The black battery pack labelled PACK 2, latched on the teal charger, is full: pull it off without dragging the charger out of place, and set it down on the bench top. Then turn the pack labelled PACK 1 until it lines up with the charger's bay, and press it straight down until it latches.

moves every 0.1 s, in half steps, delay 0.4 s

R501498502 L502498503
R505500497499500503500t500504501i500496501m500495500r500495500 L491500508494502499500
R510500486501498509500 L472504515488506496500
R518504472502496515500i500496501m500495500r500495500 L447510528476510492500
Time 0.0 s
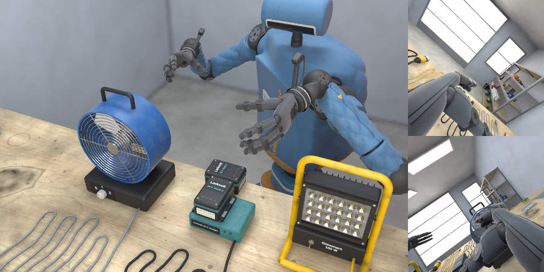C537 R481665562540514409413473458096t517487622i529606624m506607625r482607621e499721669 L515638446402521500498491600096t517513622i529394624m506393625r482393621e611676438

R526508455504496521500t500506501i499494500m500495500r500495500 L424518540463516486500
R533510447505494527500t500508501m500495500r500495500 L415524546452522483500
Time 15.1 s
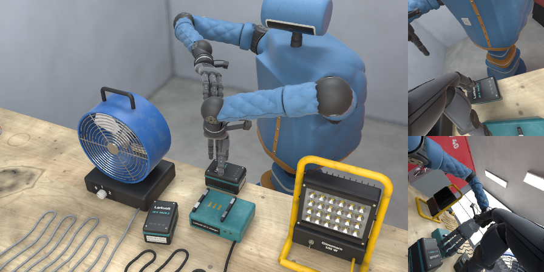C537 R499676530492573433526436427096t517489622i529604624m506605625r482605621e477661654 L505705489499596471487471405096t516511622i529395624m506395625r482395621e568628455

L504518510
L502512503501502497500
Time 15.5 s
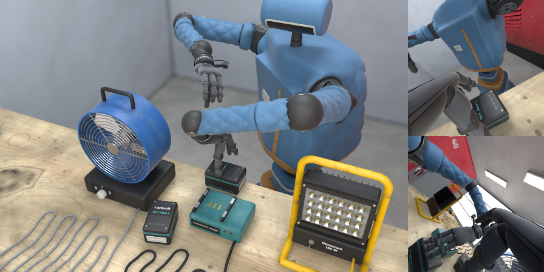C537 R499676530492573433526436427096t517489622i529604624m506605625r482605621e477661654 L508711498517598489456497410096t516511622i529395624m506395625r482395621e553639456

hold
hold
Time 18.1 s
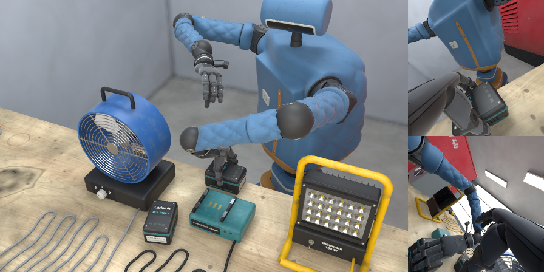C537 R499676530492573433526436427096t517489622i529604624m506605625r482605621e477661654 L509723498519598491455500411079t517499624i528404625m506403625r483405621e548645456

Lt500493500i500502500m500501500r500501500
Lt501478500i499508501m500504500r500503500
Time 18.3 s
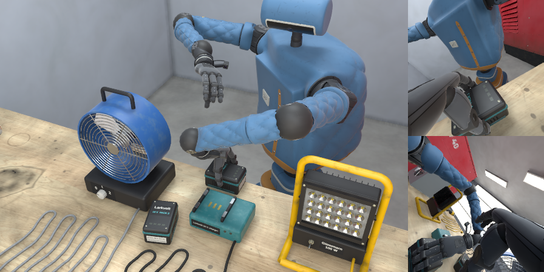C537 R499676530492573433526436427096t517489622i529604624m506605625r482605621e477661654 L508724498518598491455500411076t517498624i528405625m506406625r483408621e548645456

Lt502465496i499515500m500508499r500505500
L503496501t502464496i499518500m500510499r500506500
L504488502t502464495i499519499m500512499
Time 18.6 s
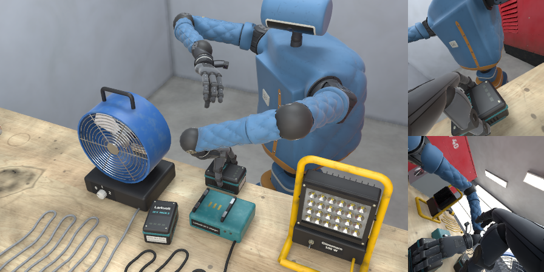C537 R499676530492573432526436427096t517489622i529604624m506605625r482605621e477661654 L509724498518598491455500411074t517499624i528409625m506409625r483408621e548645456

L504476502
L502452503e507488500
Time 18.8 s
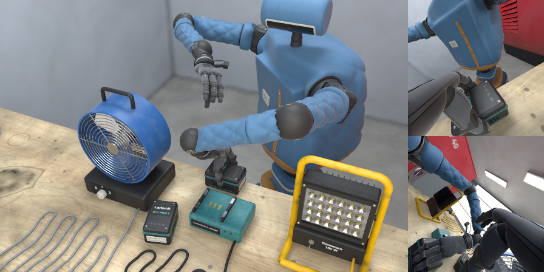C537 R499676530492573433526436427096t517489622i529604624m506605625r482605621e477661654 L508724498518598491455500411071t517496624i528409625m506408625r483409621e548645456

L501432502500502500500t503465495e510484501
L499420494500510500500
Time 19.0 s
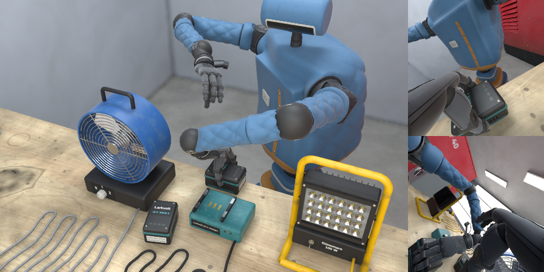C537 R499676530492573433526436427096t517489622i529604624m506605625r482605621e477661654 L509724498518598491455500411070t516495624i528409625m506408625r483409621e548645456

L496424486500520500500
L495444477500532500500
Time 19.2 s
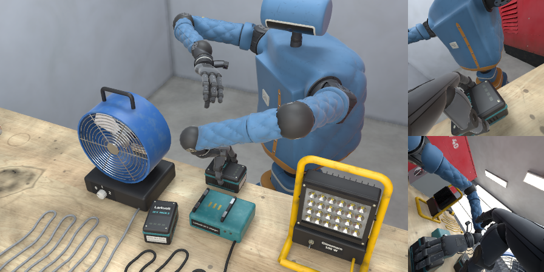C537 R499676530492573433526436427096t517489622i529604624m506605625r482605621e477661654 L509721498518598490455500411070t516495624i528409625m506409625r483409621e549644456

L493462466500544500500
L490472461500552500500
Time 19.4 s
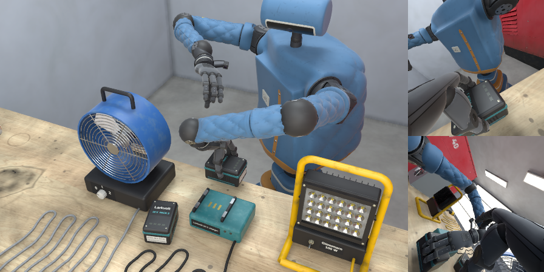C537 R499676530492573433526436427096t517489622i529604624m506605625r482605621e477661654 L509713498518598490453500412070t516495624i528409625m506408625r483409621e550642456

L491478459497554499500e472510515
L491484459497554499500e479524504
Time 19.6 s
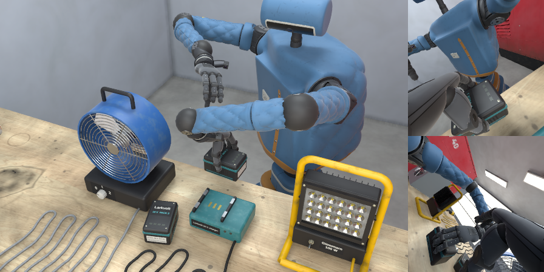C537 R499676530492573433526436427096t517489622i529604624m506605625r482605621e477661654 L508706495517598489445500417070t516495624i528409625m506408625r483409621e551639457

L491488459500554500500e482524502
L491492456500554500500e486514504
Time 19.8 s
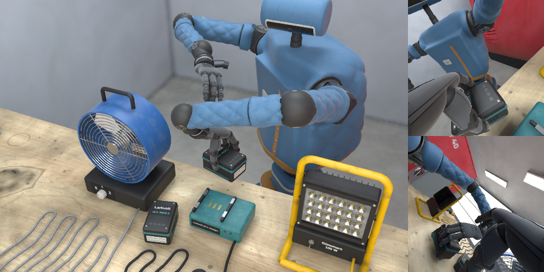C537 R499676530492573433526436427096t517489622i529604624m506605625r482605621e477661654 L507703491514598486430500428070t516495624i528409625m506408625r483409621e549638459

L491494456498554501500e493504504
L492496458498554501500e496498505
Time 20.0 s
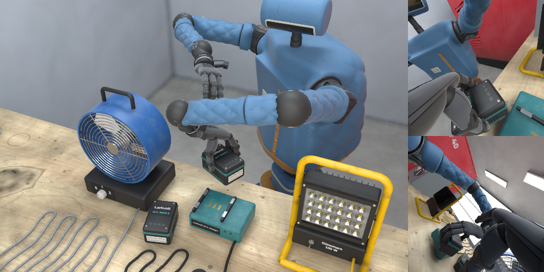C537 R499676530492573432526436427096t517489622i529604624m506605625r482605621e477661654 L505701486512598483417500445070t516495624i528409625m506408625r483409621e547639460

L492494458498554501500e500490504
L491492459498554501500e503484505
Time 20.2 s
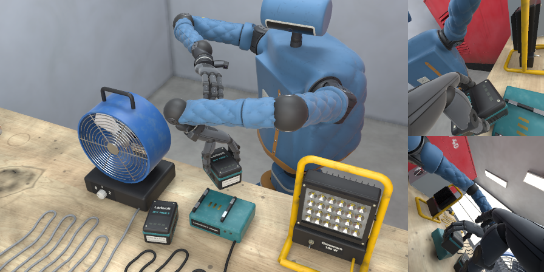C537 R499676530492573433526436427096t517489622i529604624m506605625r482605621e477661654 L504701481508598482407500463070t516495624i528409625m506408625r483409621e545641460

L492494458498554501500e508480505
L493498459500552500500e511488498
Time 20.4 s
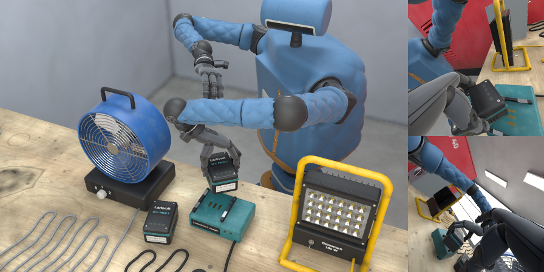C537 R499676530492573433526436427096t517489622i529604624m506605625r482605621e477661654 L503701476503598480401500483070t516495624i528409625m506408625r483409621e545642460

L494498464500546500500e512496493
L496504474498532501500e507502493
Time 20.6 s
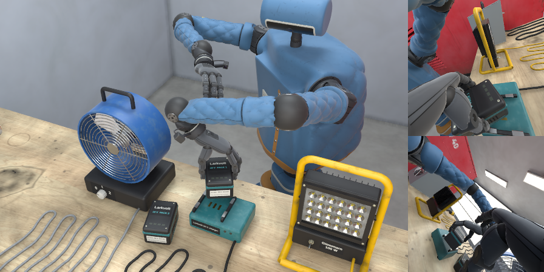C537 R499676530492573433526436427096t517489622i529604624m506605625r482605621e477661654 L501701471499598480400500504070t516495624i528409625m506408625r483409621e546641460

L499510487498520501500e502504496
R502498503 L500510496
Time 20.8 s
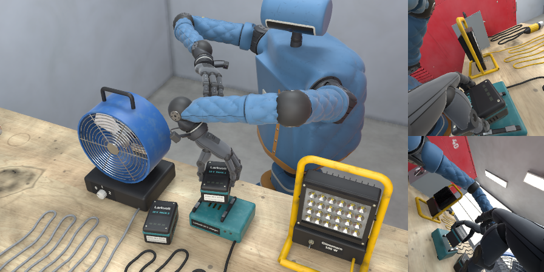C537 R499676530492573433526436427096t517489622i529604624m506605625r482605621e477661654 L500701466495598480403500525070t516495624i528409625m506408625r483409621e547638460

L500504500
L502500503
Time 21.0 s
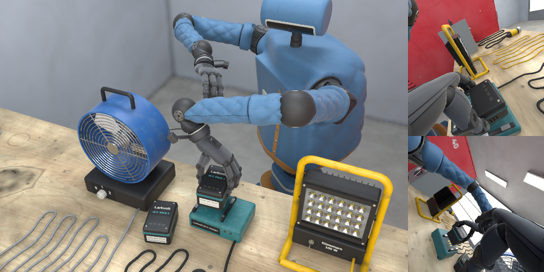C537 R499676530492573433526436427096t517489622i529604624m506605625r482605621e477661654 L499701462492598482408500540070t516495624i528409625m506408625r483409621e549638459

hold
hold
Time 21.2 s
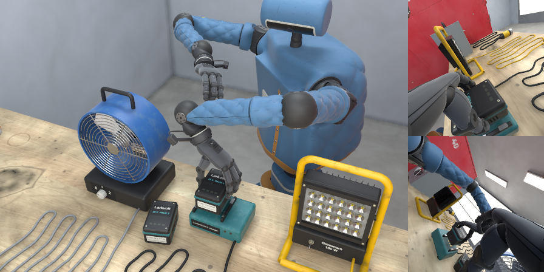C537 R499676530492573433526436427096t517489622i529604624m506605625r482605621e477661654 L499704461491598482411500546070t516495624i528409625m506408625r483409621e550638458

hold
hold
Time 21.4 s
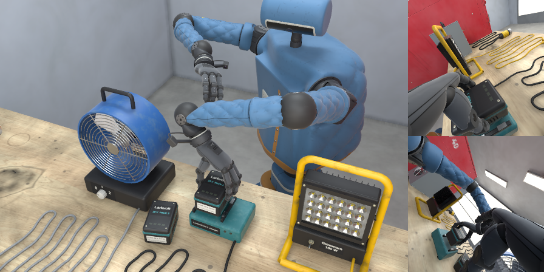C537 R499676530492573433526436427096t517489622i529604624m506605625r482605621e477661654 L499705460491598482411500545070t516495624i528409625m506408625r483409621e550639458

hold
hold
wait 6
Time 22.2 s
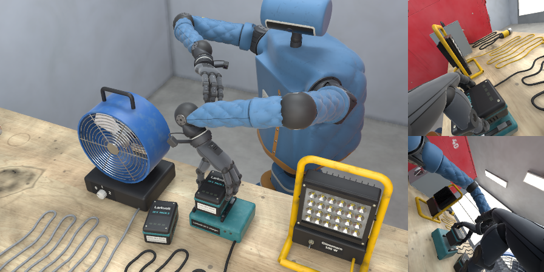C537 R499676530492573433526436427096t517489622i529604624m506605625r482605621e477661654 L499705461491598482411500545070t516495624i528409625m506408625r483409621e550639458

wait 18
L501496502500502500500
L499500503t504465495i499520500
L499502503500502500500
L501502502
L502502503
L502502503
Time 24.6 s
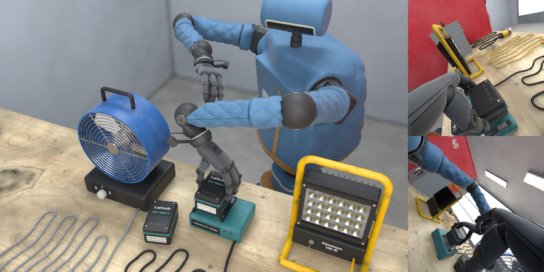C537 R499676530492573433526436427096t517489622i529604624m506605625r482605621e477661654 L499705460491598482411500546070t516495624i528409625m506408625r483409621e550639458

L502504503
L503504501
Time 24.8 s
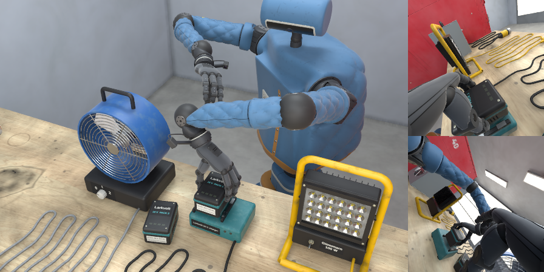C537 R499676530492573433526436427096t517489622i529604624m506605625r482605621e477661654 L498706461491598482411500546070t517495624i528409625m506408625r483409621e549639458

L503502501
L502502503
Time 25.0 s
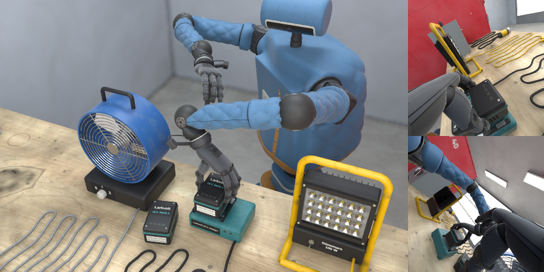C537 R499676530492573433526436427096t517489622i529604624m506605625r482605621e477661654 L498707461491598482411500547070t517495624i528409625m506408625r483409621e549639458

L502502503
L502502503
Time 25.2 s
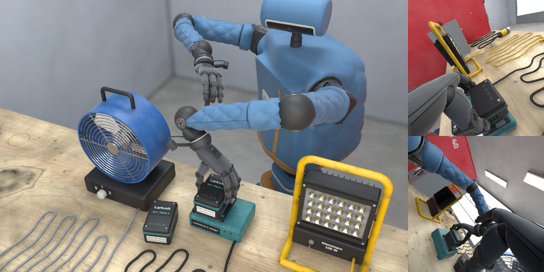C537 R499676530492573433526436427096t517489622i529604624m506605625r482605621e477661654 L498708461491598482412500547070t517495624i528409625m506408625r483409621e549640458

L504504502
L503508501
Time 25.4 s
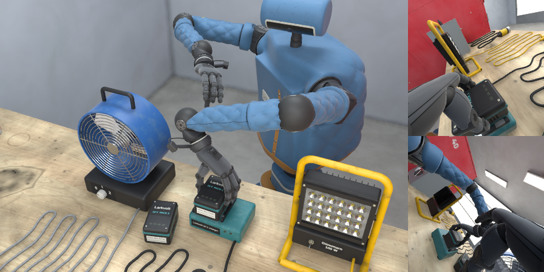C537 R499676530492573433526436427096t517489622i529604624m506605625r482605621e477661654 L498709460491598482412500547070t518495624i528409625m506408625r483409621e549640458

L503512501
L503514501t501465495i499520500r500507501
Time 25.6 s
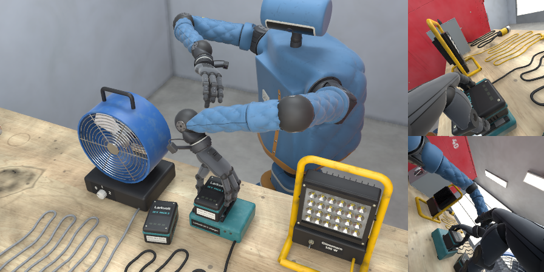C537 R499676530492573433526436427096t517489622i529604624m506605625r482605621e477661654 L498710461491598482412500547070t518495624i528409625m506408625r483409621e548641458

L503516501
hold
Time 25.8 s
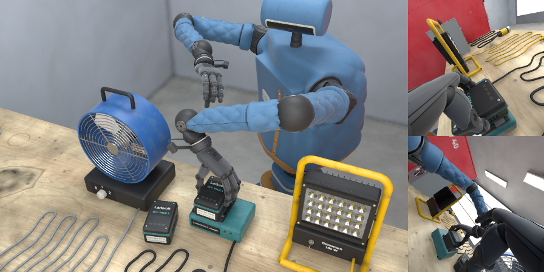C537 R499676530492573432526436427096t517489622i529604624m506605625r482605621e477661654 L498710461490598482412500547070t518495624i528409625m506409625r483409621e548641458

L502494499500500500500m500511499r500505500
L503494501
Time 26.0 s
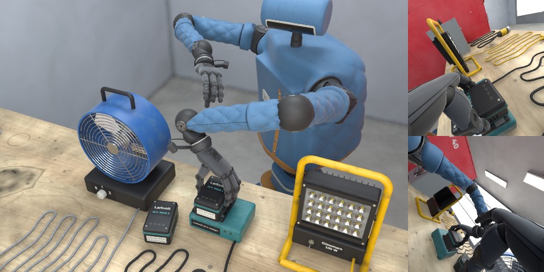C537 R500676530492573432526436428096t517489622i529604624m506605625r482605621e477661654 L498710461490598482412500547070t518495624i528409625m506409624r483409621e548641458

hold
hold
hold
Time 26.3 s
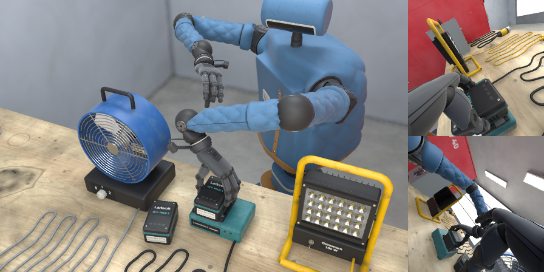C537 R499676530492573432526436428096t517489622i529604624m506605625r482605621e477661654 L498710461490598481412500547070t518495624i528408625m506409624r483409621e548641458

hold
hold
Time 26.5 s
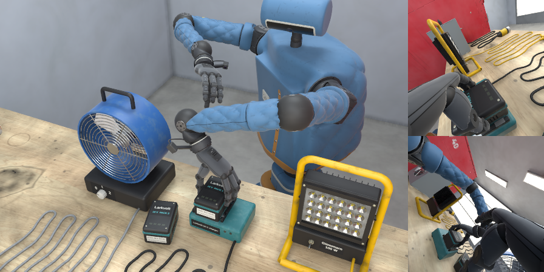C537 R499676530492573433526436427096t517489622i529604624m506605625r482605621e477661654 L498710461491598482412500547070t517495624i528408625m506408624r483409621e548640458

hold
hold
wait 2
